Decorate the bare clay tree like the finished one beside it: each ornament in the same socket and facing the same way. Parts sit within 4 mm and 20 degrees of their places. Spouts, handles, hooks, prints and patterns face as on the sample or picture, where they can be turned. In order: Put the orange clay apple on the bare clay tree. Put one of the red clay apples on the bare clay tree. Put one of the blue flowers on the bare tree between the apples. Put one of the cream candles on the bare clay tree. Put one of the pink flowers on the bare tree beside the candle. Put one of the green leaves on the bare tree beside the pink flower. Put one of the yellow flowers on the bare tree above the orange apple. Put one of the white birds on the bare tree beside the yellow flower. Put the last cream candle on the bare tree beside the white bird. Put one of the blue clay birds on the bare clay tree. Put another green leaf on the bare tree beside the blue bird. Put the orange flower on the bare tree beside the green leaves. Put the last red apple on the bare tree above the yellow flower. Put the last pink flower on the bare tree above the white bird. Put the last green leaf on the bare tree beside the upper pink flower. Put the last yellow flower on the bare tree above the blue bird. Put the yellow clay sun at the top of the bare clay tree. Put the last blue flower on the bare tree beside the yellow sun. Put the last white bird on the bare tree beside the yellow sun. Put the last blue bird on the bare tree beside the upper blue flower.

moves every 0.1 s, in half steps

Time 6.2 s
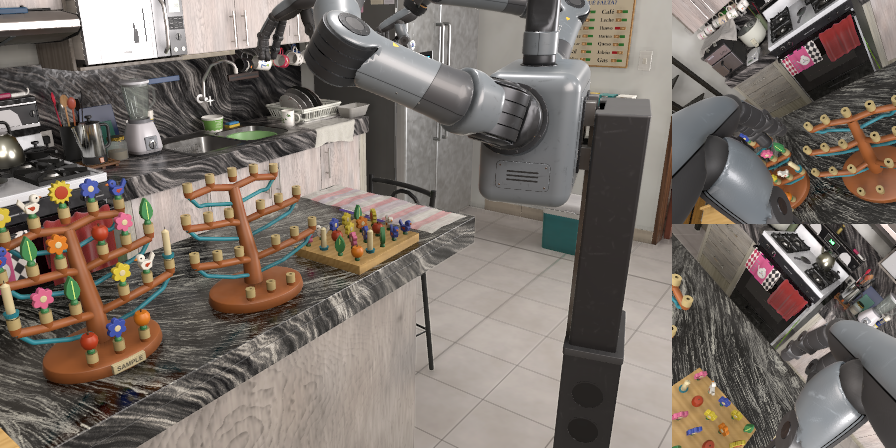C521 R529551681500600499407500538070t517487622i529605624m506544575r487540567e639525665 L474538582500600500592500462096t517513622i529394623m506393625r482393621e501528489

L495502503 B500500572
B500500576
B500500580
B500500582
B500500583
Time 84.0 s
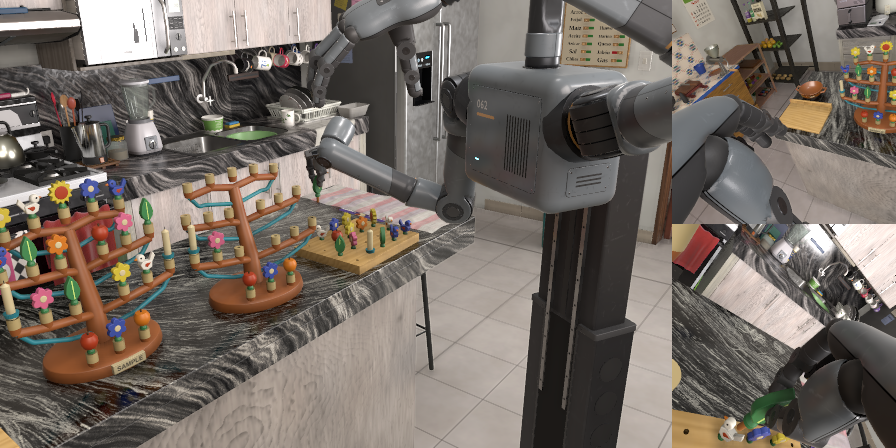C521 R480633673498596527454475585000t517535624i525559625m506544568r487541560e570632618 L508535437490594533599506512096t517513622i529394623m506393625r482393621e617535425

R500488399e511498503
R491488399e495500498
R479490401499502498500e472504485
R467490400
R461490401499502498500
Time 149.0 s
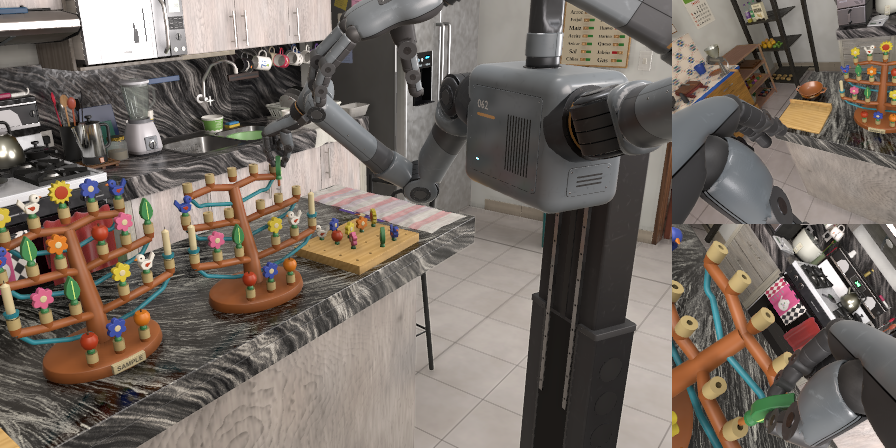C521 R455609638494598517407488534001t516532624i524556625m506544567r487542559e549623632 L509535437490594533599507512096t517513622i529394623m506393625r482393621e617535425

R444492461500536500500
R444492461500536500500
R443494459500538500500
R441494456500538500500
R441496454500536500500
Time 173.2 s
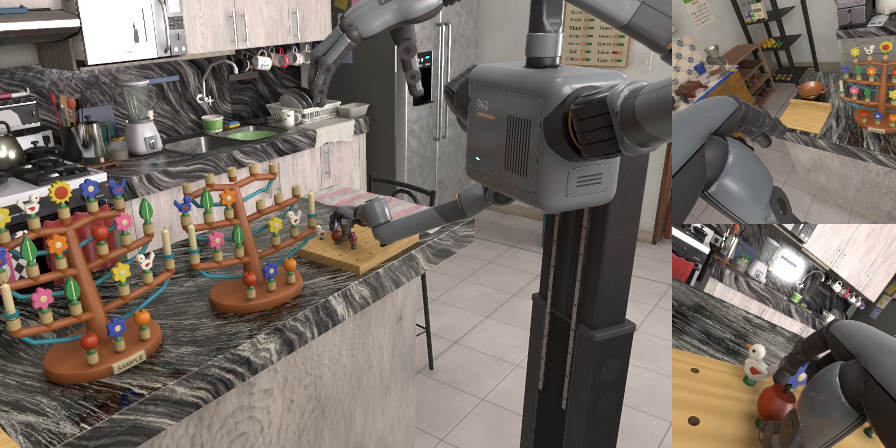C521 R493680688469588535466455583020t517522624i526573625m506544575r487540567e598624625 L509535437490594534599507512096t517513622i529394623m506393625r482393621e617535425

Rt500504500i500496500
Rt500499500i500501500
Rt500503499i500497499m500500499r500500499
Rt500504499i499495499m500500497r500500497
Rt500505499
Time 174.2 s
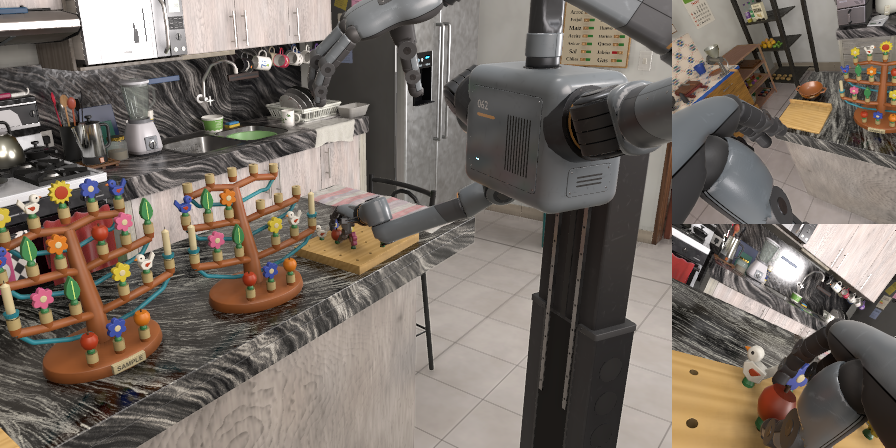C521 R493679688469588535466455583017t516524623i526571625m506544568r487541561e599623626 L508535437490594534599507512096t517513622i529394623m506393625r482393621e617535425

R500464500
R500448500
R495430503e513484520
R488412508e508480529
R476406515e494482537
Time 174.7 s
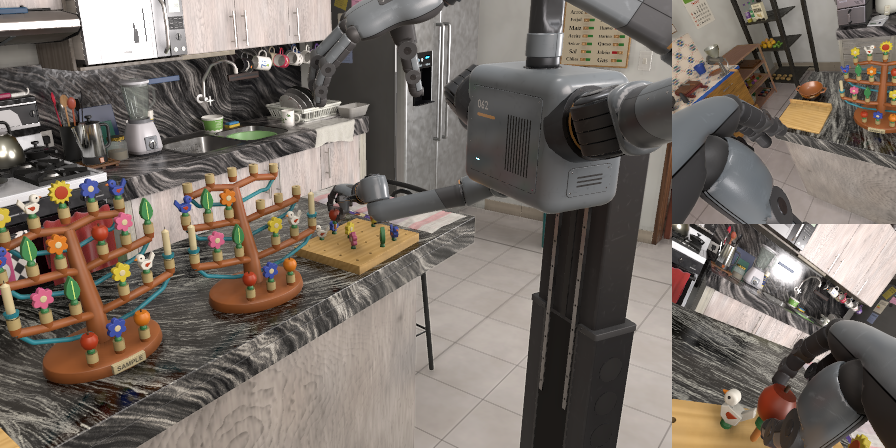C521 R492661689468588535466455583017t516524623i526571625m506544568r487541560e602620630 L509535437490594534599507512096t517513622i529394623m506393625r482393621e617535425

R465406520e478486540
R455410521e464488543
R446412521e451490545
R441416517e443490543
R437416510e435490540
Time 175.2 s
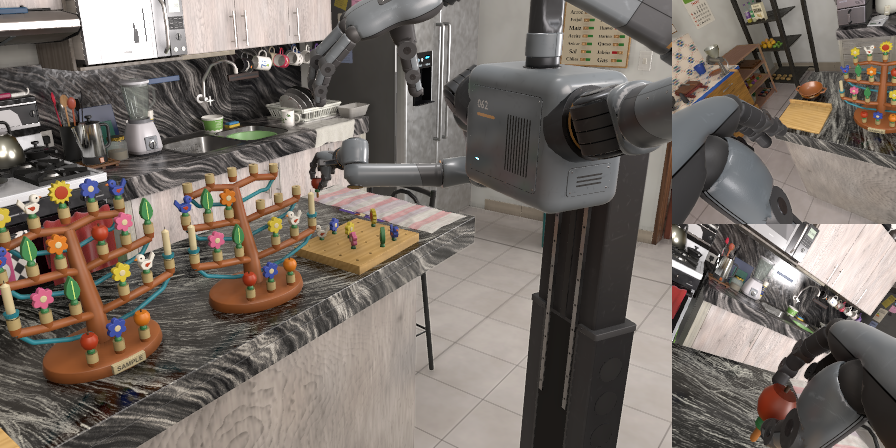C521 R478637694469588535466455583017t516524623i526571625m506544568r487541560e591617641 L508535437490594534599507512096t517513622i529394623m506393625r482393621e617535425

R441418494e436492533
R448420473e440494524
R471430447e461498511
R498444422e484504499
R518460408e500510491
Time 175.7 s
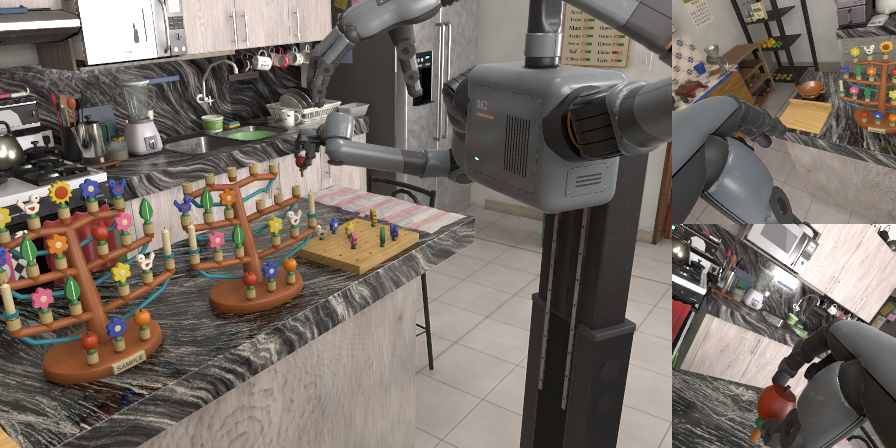C521 R470619681469588536466455582017t517524623i526571625m506544568r487541560e579616646 L508535438490594533599506512096t517513622i529394623m506393625r482393621e617535425

R525470404e504510487
R510474405e485512488
R483476410499500498500e453514491
R460482413e426514491
R445486414e413510488
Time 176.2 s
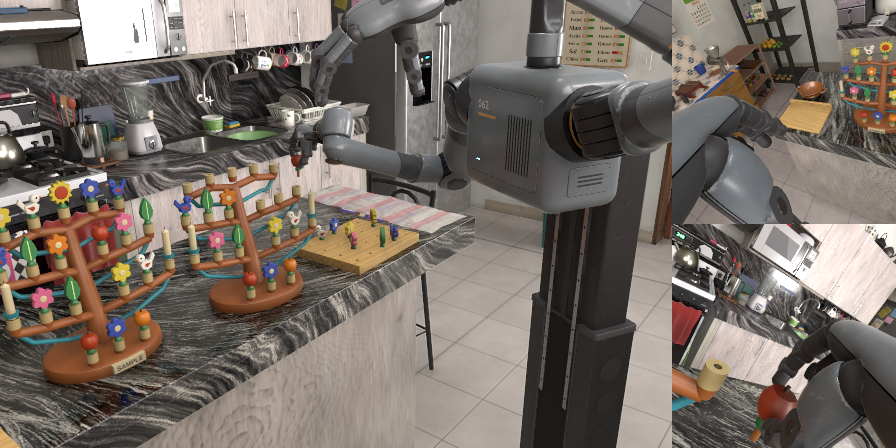C521 R467612657469588536466455582017t516524623i526571625m506544568r487541560e571619643 L509535437490594533599507512096t517513622i529394623m506393625r482393621e617535425

R441490416e411508480
R442492413e410506474
R443498415e414506468
R439502421e418502463
R442514444e438500467
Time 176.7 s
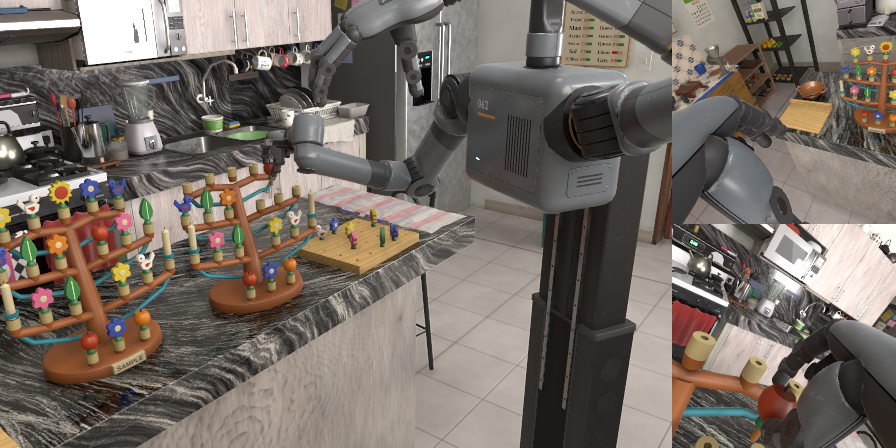C521 R451612634469588536466455582017t517524623i526571625m506544568r487541560e547620635 L509535437490594533599507512096t517513622i529394623m506393625r482393621e617535425

R449526475e464500478
R465532498e486502489
R483530506e503502496
R496520506e507502501
hold
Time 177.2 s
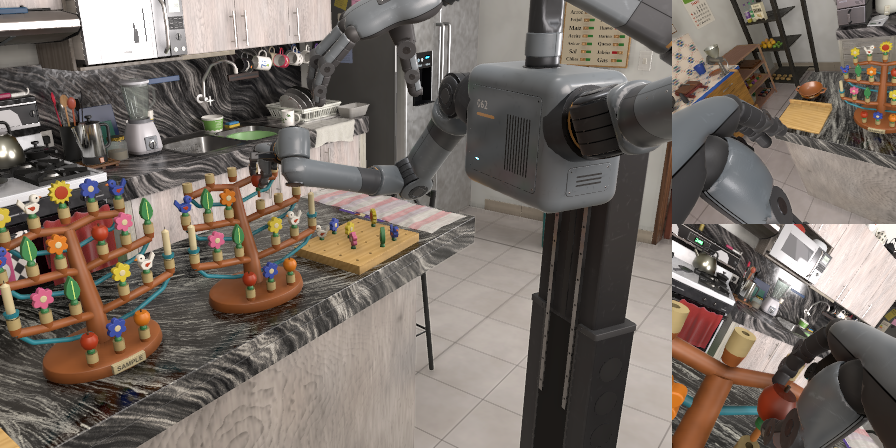C521 R444619633469588535466455583017t517524623i526571625m506544568r487541560e543621632 L508535438490594533599507512096t517513622i529394623m506393625r482393621e617535425

hold
hold
R501502497505500502500
R501504497511500503500
R502506499
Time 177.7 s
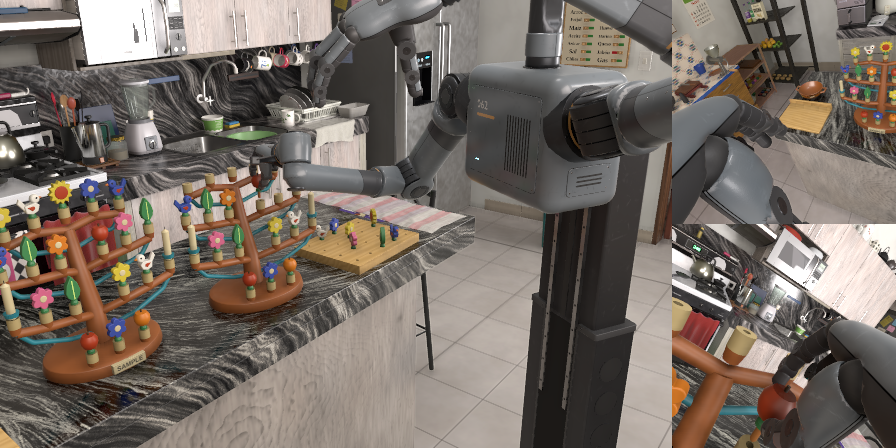C521 R444619633468586539466451580017t517524623i526571625m506544568r487541560e544621633 L508535437490594534599507512096t517513622i529394623m506393625r482393621e617535425

hold
R501502502
R500504500
R500506500
R500508500t502504500i499495499m500501499r500500499
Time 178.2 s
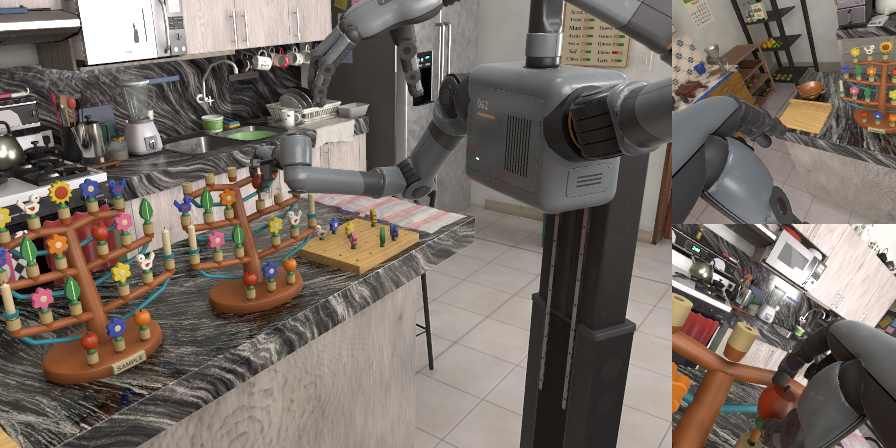C521 R444620633468586539466451580017t517524623i526571625m506544568r487541560e544621633 L508535437490594534599507512096t517513622i529394623m506393625r482393621e617535425

R500512500
R500514500
hold
R502502499
hold
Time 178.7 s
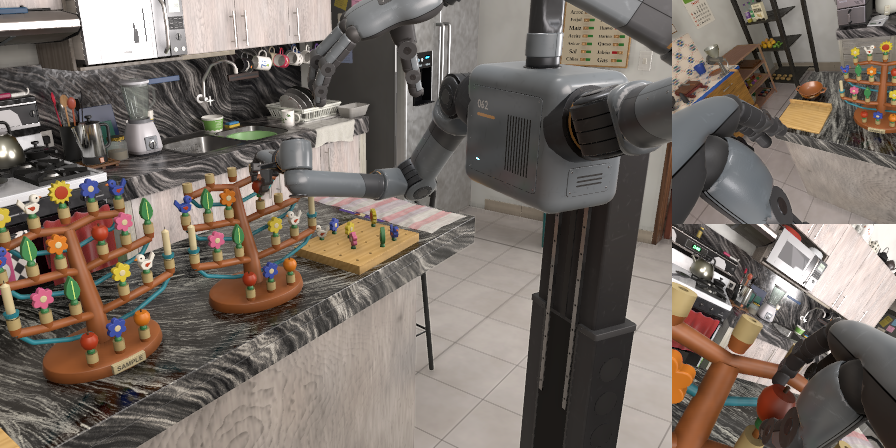C521 R445623633468586539466451580018t517523624i526570625m506545567r487541560e545621633 L509535437490594534599507512096t517513622i529394623m506393625r482393621e617535425

R500500500
hold
R500506500
R500514500
R502516499
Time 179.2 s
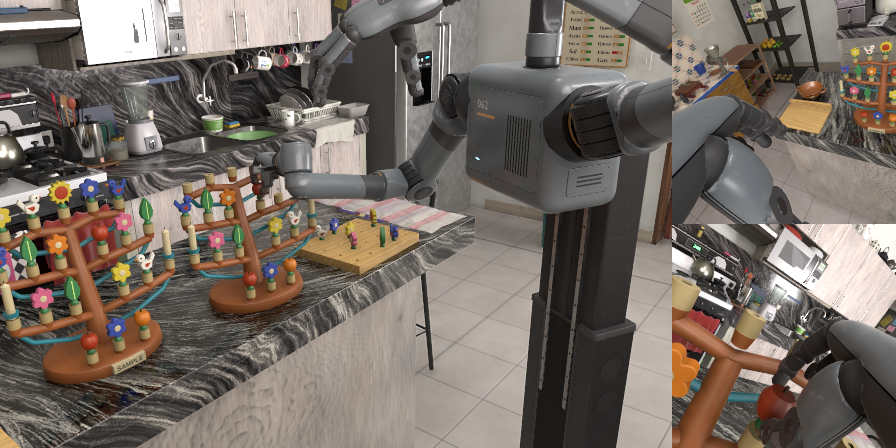C521 R444625633468586539466451580018t518523624i526570625m506545567r487541560e546622632 L509535437490594534599507512096t517513622i529394623m506393625r482393621e617535425

R502512499
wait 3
Rt500502500i500498500
Rt500501500i500499500
Rt500499500i500501500
Rt500498500i500502500
Rt500497500i500502500
Rt500497500i500503500
Rt500496500i500502500m500500502r500499502
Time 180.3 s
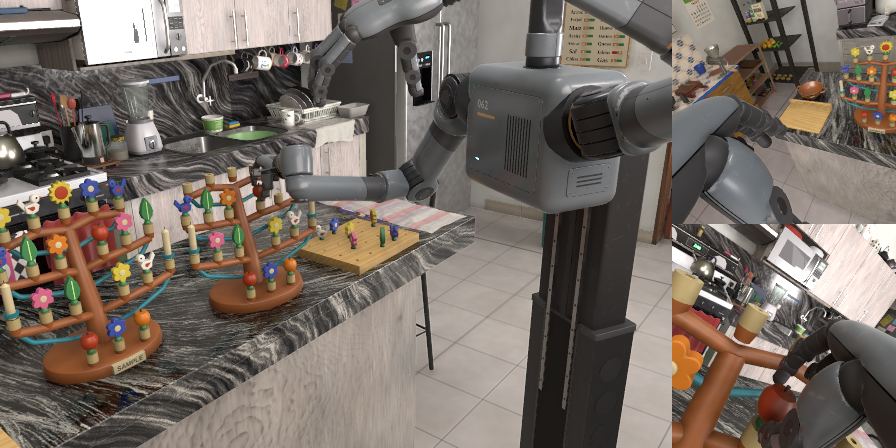C521 R445626633468586539466451580022t517520624i526573625m506545567r487541560e546622632 L509535437490594534599507512096t517513622i529394623m506393625r482393621e617535425

Rm500499505r500499504
Rm500500505r500499505
Rm500500505r500500504
Rm500500503r500500503
hold
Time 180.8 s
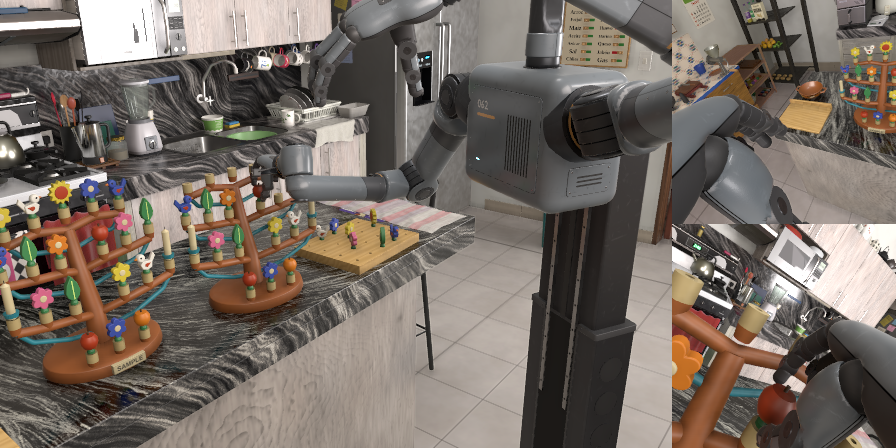C521 R445626633468586539466451580025t517518624i526575625m506544574r487540565e546622632 L509535437490594534599507512096t517513622i529394623m506393625r482393621e617535425

R500494500m500500501
R500480500
R504462498
R508446494e483490506
R525446501499494498500
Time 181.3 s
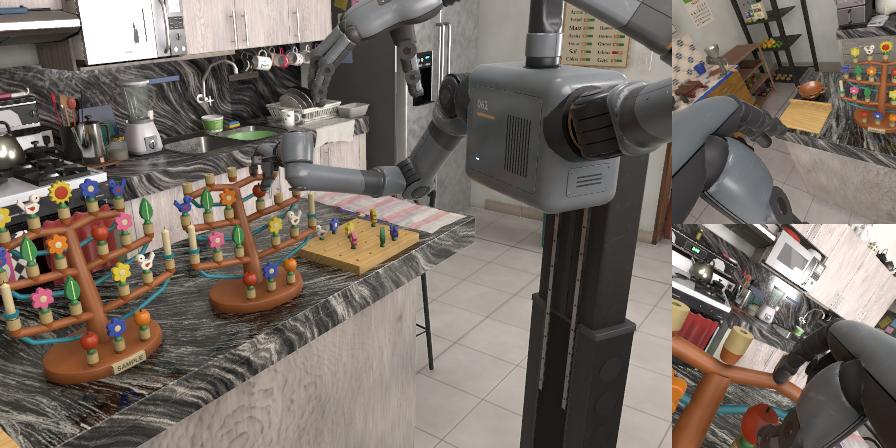C521 R446617632467586539466451580025t517518624i526575625m506544574r487540566e544621633 L508535437490594534599507512096t517513622i529394623m506393625r482393621e617535425

R552460518495486496500
R571484542494476492500
R572508566492470493500e623488552
R565522579491468491500e635478548
R557526576492466488500e630470535
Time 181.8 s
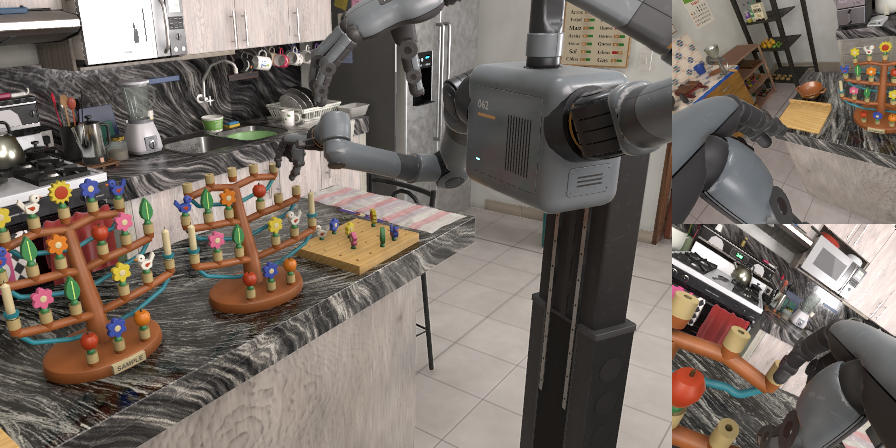C521 R463617647466591524443460572025t517517624i526575625m506544575r487540566e569618644 L509534438490594534599507512096t517513622i529394623m506393625r482393621e617536424

R552530570494466488500e619466522
R546532564495466489500e609460516
R546536560495466489500
R547538557494466488500
R542544560495466487500
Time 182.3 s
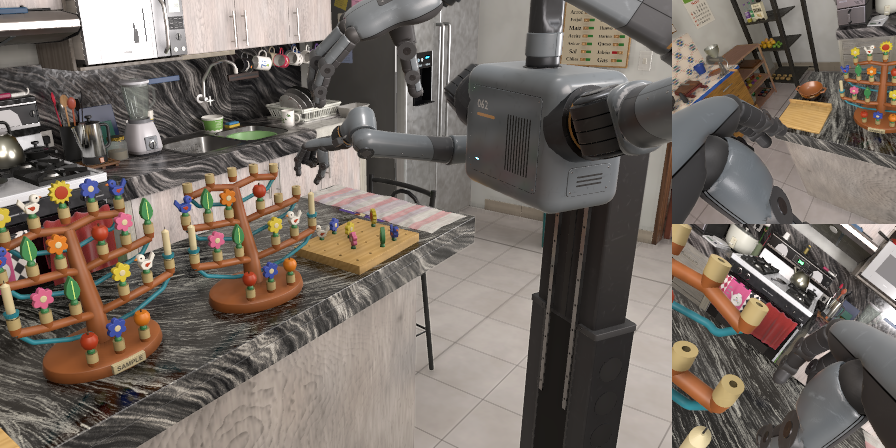C521 R476626663472595509419471551025t517517624i526575625m506544575r487540566e597606649 L509535437490594534599507512096t517513622i529394623m506393625r482393621e617535425

R530548563496464488500
R526552559496466488500e526452520
R528558551497466486500e516474510
R540564538499466485500e514492497
R553568525500466487500e520504486
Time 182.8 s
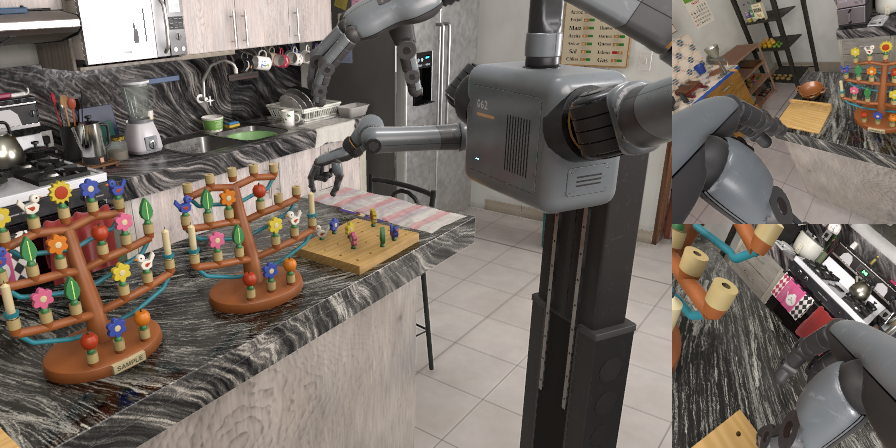C521 R486642676483598500404483523025t517517624i526575625m506544575r487540566e604596653 L508535438490594533599507512096t517513622i529394623m506393625r482393621e617535425

R564574515501466488500e521518476
R567576508501468488500e518530466
R563578504501472488500e511528469
R552576505502476490500e508510485
R537568506503484492500
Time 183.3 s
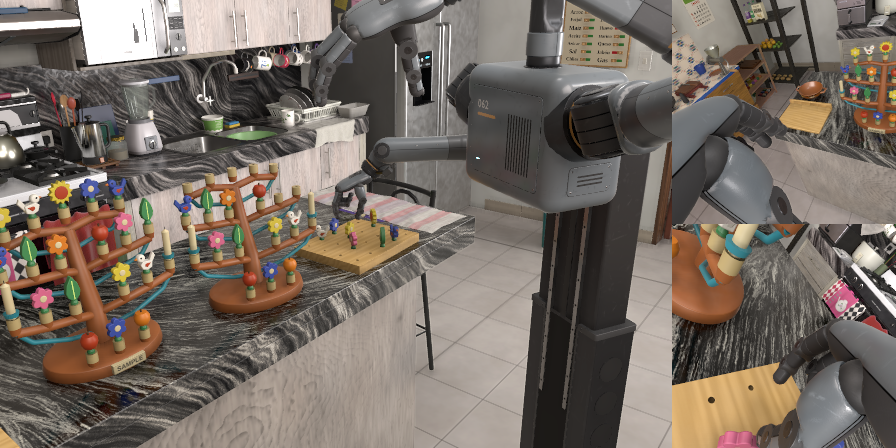C521 R502662679492600497400492497025t517517624i526575625m506544575r487540566e609601646 L509535437490594534599507512096t517513622i529394623m506393625r482393621e617535425

R522552507
R512534505
R505514502500498500500
hold
hold
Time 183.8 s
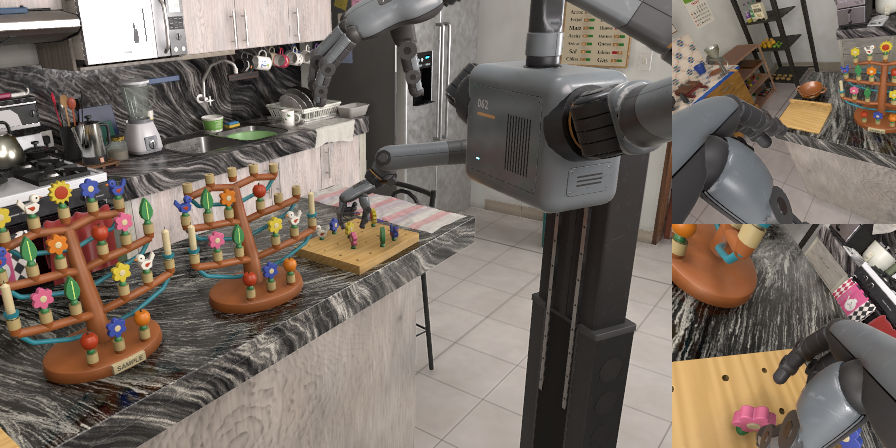C521 R504668679493600498400493495025t517517624i526575625m506544575r487540566e609602645 L509535437490594534599507512096t517513622i529394623m506393625r482393621e617535425

hold
R500508500500502500500t500506500i500495500
R500516500
R502524499500502500500t500506500i500495500
R502526499500502500500t500505500i500495500
R500528500t500505500i500495500
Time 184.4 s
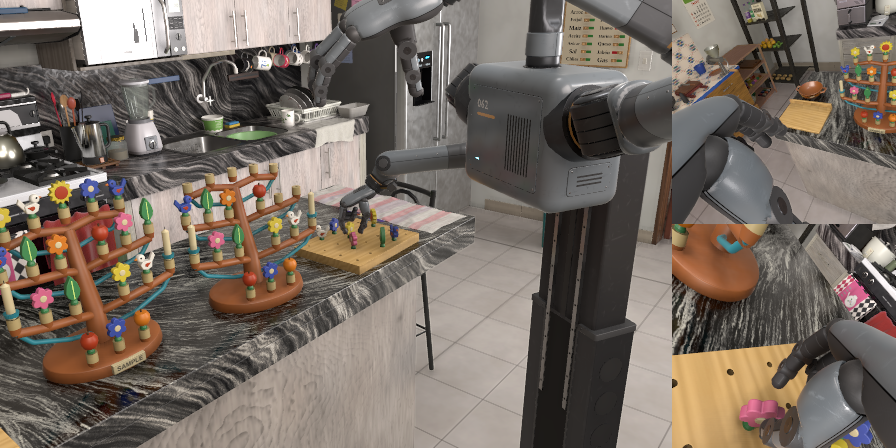C521 R504673679493600498400493497015t517524624i525568625m506544575r487540566e608604644 L509535437490594534599507512096t517513622i529394623m506393625r482393621e617535425

R500528500t499505500i499495500
R500524500t499505500i499495500
R500516500t500505500i500495500
Rt500506500i499495500
R500502500t500506500i499494500
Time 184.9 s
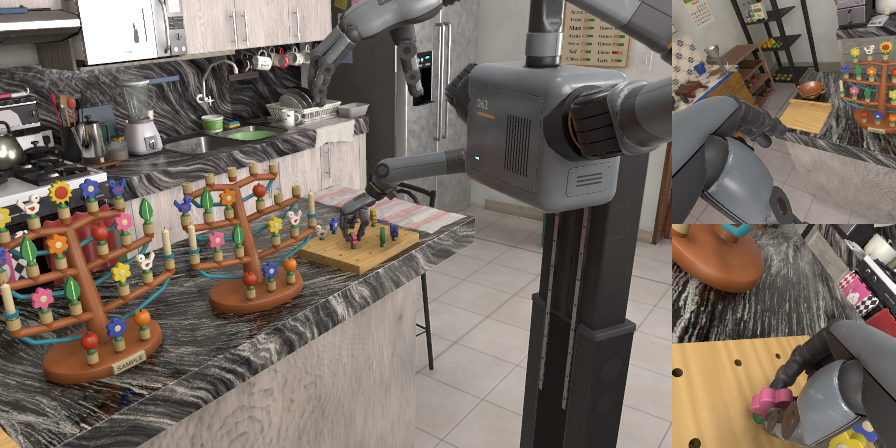C521 R504678679493600498400493497004t517531624i525561625m506544575r487540566e606606644 L508535437490594534599507512096t517513622i529394623m506393625r482393621e617535425

Rt500502499i500498499
Rt501505498i500495498m500500499r500500499
Rt501506498i499495498m500500497r500500497
R500498500t501507498i499494498
R500488500m500500497r500500497
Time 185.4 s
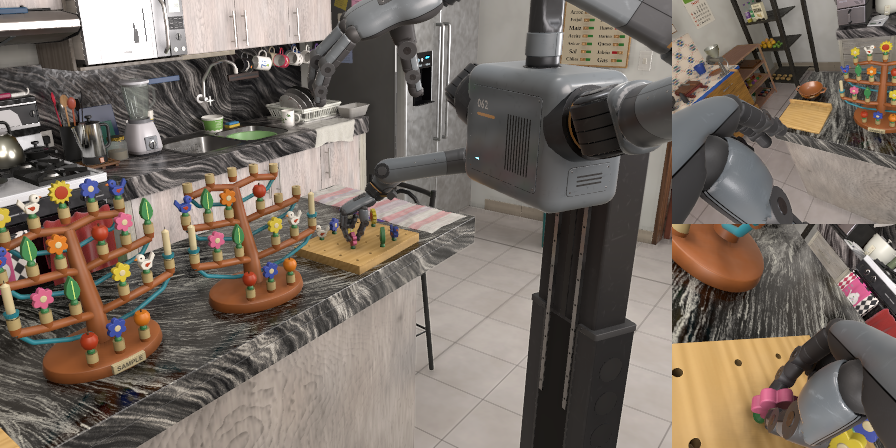C521 R504678679493600498400493497002t516533624i525560625m506544572r487540564e606606644 L508535437490594534599507512096t517513622i529394623m506393625r482393621e617535425

R500474500m500500497r500500497
R500458500500502500500m500500497
R500442500500504500500
R497424504500510500500m500500498r500501499
R492408506500518500500e513498491
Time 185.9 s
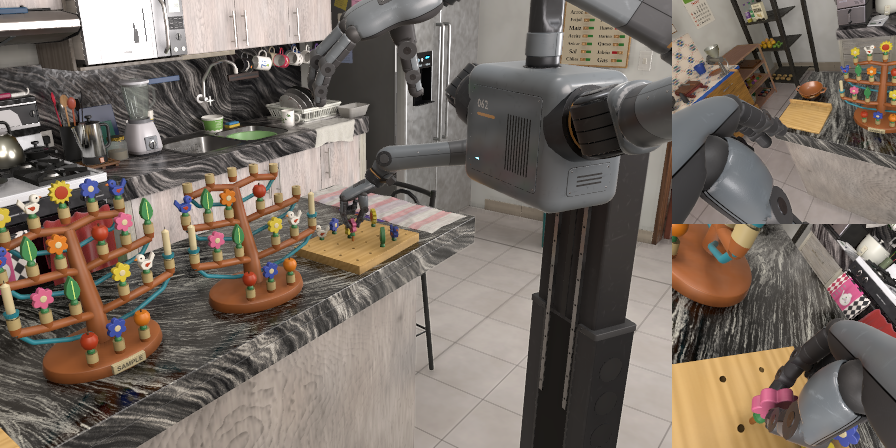C521 R504665680493600498400493501002t516533623i525560625m506544568r487541561e610602645 L509535437490594533599507512096t517513622i529394623m506393625r482393621e617535425

R483402506500526500500e499518485
R472402507498530501500e488518495
R461404507500532500500e474512511
R452408502500534500500
R444416492500536500500
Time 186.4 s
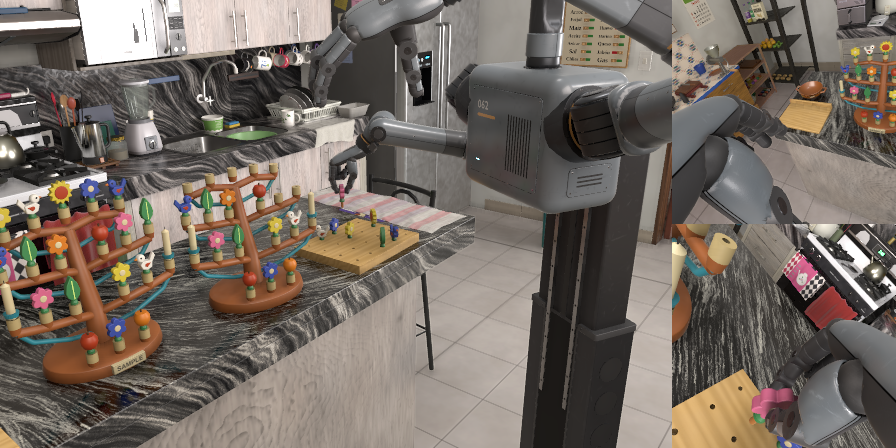C521 R496639681493600500404493528002t516533623i525560625m506544567r487541560e606605645 L509535437490594534599507512096t517513622i529394623m506393625r482393621e617536424

R443424480500536500500
R449430461500536500500
R457436446500536500500
R465442435500536500500
R464446429500538500500t502506499r500500499
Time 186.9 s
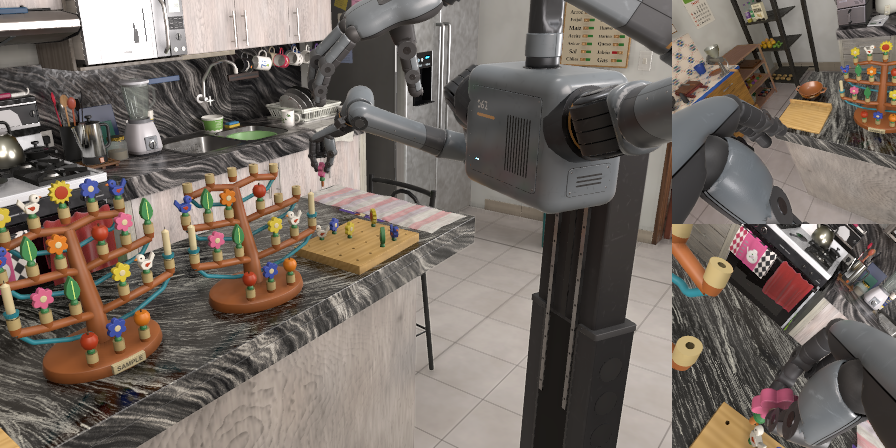C521 R483621670493600502419493558002t516533623i525560625m506544567r487541560e590609650 L508535437490594533599507512096t517513622i529394623m506393625r482393621e617536424

R454452432500538500500e413490529
R440454436500536500500e396480533
R431458443500534500500e379478522
R423462445500534500500e367478507
R421472442500532500500e371476494
